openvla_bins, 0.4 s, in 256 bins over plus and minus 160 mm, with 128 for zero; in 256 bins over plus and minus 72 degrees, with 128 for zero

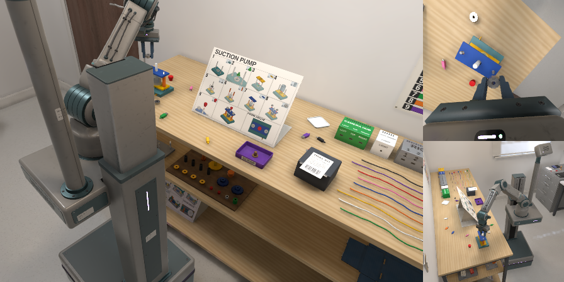R -305 -413 1435, -7 79 61, -100 -3 -9, 26. Base. Camera 751, 7 -78 -62

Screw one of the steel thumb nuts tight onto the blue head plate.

127 146 142 128 128 128 1 128 128 128
